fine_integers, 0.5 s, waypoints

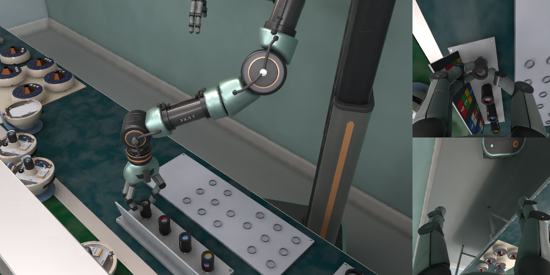R 432 -237 266, 0 0 -100, 0 100 0, 126, tips 0 -75 146, 12 74 147, -12 74 147. L 402 474 59, 0 0 -100, -73 -68 0, 21, tips 0 20 145, 12 -18 146, -12 -19 146. Base. Camera 60 1229 893, 18 -77 -61, -97 -23 1
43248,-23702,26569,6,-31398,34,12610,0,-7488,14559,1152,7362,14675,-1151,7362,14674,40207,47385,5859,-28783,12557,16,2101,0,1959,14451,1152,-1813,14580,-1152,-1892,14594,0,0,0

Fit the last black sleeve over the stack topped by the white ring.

43242,-23704,26564,6,-31407,21,12610,0,-7487,14560,1151,7360,14675,-1152,7360,14675,40102,47615,5845,-17276,26250,-14,611,0,971,14092,1152,-846,14230,-1152,-1097,14315,-6,3,2
